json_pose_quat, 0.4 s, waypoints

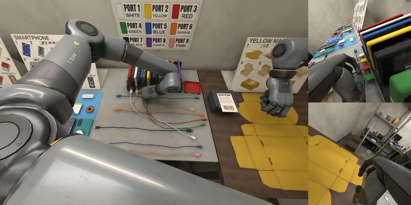R 485 -345 166, 3 -9 -100, -98 -21 -1, 13, tips 17 26 108, 26 67 109, 6 44 75, -13 40 67. L 490 184 20, 26 15 -95, 40 -92 -3, 9, tips 17 -29 107, 26 -65 109, 6 -44 75, -13 -41 66. Base. Head 18 58. Camera 116 22 581, 51 17 -84, 31 -95 0
{"right": {"position": [0.485, -0.345, 0.166], "rotation": [0.024, 0.776, -0.629, 0.038], "gripper": 0.013, "thumb": [0.017, 0.026, 0.108], "index": [0.026, 0.067, 0.109], "middle": [0.006, 0.044, 0.075], "ring": [-0.013, 0.040, 0.067]}, "left": {"position": [0.490, 0.184, 0.020], "rotation": [0.046, -0.968, -0.200, -0.145], "gripper": 0.009, "thumb": [0.017, -0.029, 0.107], "index": [0.026, -0.065, 0.109], "middle": [0.006, -0.044, 0.075], "ring": [-0.013, -0.041, 0.066]}, "base": [0.000, 0.000, 0.000], "head": [0.318, 1.005]}

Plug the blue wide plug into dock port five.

{"right": {"thumb": [0.017, 0.026, 0.107]}, "left": {"position": [0.445, 0.187, 0.056], "rotation": [0.100, -0.908, -0.380, -0.145], "gripper": 0.011, "thumb": [0.017, -0.027, 0.107], "index": [0.025, -0.065, 0.109], "ring": [-0.013, -0.040, 0.066]}, "head": [0.319, 1.005]}
